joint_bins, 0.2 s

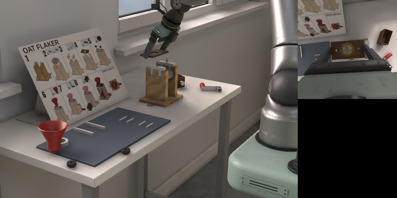R joints 63 30 56 102 -33 34 -172, 608 -182 204, 49 -3 -87, -3 -100 1, 103. Torso joints 515. Camera -352 1343 647, 51 -79 -33, -84 -55 1

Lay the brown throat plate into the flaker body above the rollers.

151 152 154 123 99 139 131 227 128
